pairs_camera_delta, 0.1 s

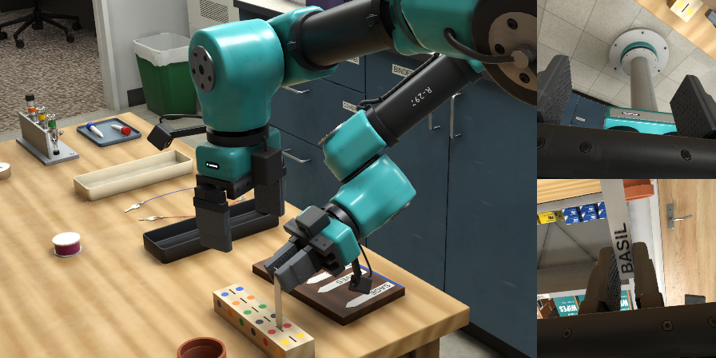R 18 130 1193, -75 59 -30, 56 31 -77, 15. L -29 48 1012, 5 92 40, 57 -35 74, 94. Camera 709, -5 -92 -39

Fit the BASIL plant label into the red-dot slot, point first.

R: position x=+0 y=+1 z=+0 grip=-5
